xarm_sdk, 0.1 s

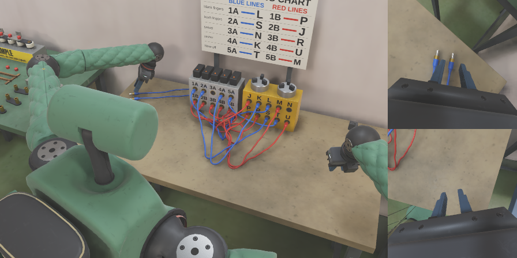R 678 -329 180, 32 27 -91, 65 -76 0, 27. L 759 673 43, -34 36 -87, 73 68 0, 34. Base. Camera -256 -527 1076, 58 49 -65, 62 -78 -3
right.set_servo_cartesian([678.4, -328.6, 179.5, -180.0, -25.1, 40.2])
right.set_gripper_position(209)
left.set_servo_cartesian([759.0, 673.5, 42.9, -179.7, -29.8, 133.0])
left.set_gripper_position(265)
base.move(0.0, 0.0, 0.0)

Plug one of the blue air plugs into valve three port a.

right.set_servo_cartesian([678.6, -328.0, 179.5, -180.0, -25.1, 40.2])
left.set_servo_cartesian([757.5, 674.8, 31.8, -180.2, -29.5, 134.3])
